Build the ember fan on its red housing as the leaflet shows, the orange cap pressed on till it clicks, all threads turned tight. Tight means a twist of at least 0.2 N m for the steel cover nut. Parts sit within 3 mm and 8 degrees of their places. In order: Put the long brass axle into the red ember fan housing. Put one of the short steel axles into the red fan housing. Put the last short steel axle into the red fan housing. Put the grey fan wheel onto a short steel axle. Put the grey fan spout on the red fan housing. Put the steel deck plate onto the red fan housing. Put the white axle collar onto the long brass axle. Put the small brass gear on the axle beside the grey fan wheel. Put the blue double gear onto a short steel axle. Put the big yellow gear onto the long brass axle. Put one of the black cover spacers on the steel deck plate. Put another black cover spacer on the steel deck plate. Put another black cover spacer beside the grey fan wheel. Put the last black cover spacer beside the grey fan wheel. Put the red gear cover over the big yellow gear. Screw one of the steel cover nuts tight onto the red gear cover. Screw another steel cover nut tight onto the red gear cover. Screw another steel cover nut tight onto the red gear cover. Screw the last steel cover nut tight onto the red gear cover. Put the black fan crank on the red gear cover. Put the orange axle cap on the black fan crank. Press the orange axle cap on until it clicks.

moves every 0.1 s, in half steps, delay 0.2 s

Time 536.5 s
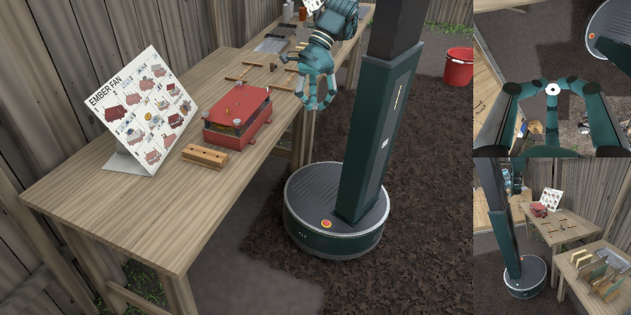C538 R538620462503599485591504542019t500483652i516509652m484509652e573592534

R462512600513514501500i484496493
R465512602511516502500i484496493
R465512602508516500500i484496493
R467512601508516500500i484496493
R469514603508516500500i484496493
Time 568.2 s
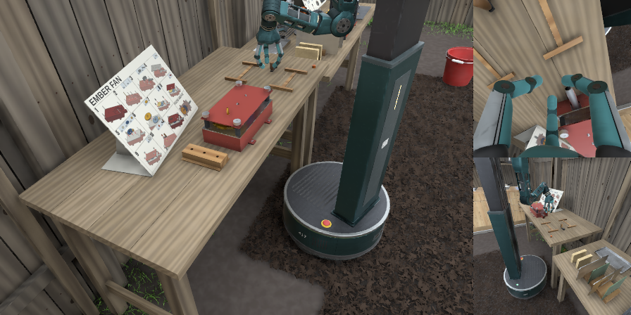C538 R519646589500600499504499400038t500473653i524514653m477514652e583605575

R521516608504526501500
R521514608504526501500
R522514610502526500500
R521516608502526500500
R523522606502528500500
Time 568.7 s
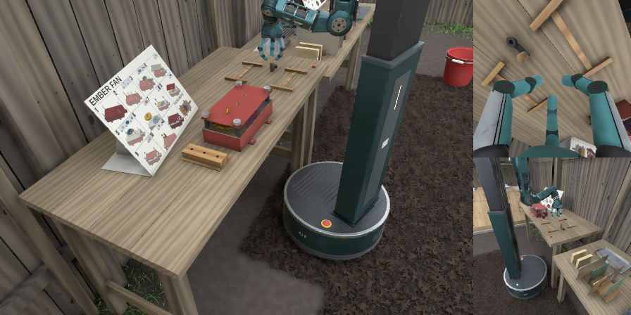C538 R525650618499600499480499402038t500473653i524514653m477514652e582604578

R520530592502526500500
R516538572502522500500
R510538547502516500500
R505530525502510500500
R503516512502506500500
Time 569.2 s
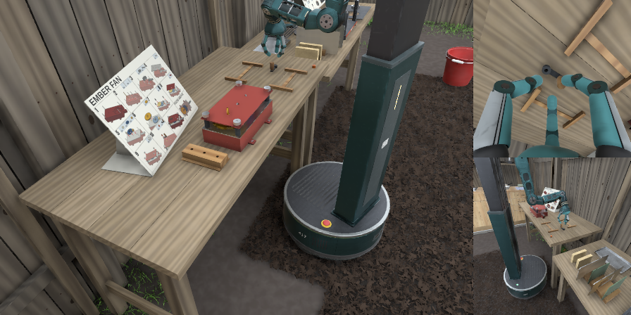C538 R530659639500600499460499408038t500473653i524514653m477514652e576603584

R501506504
hold
hold
R498506500
R498516500
R498528500
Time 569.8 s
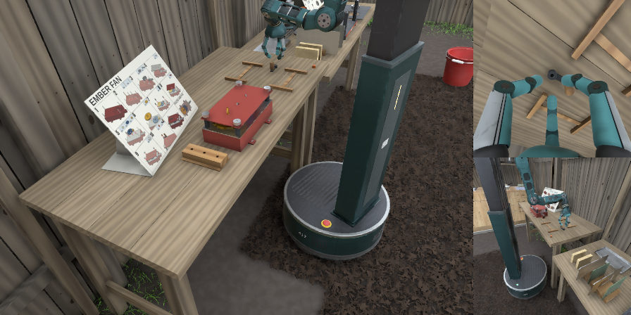C538 R530661641500600500457500410038t500473653i524514653m477514652e576603585

R498538500500498498500
R498542500
R500540500500500500500
R500530500
R500520500
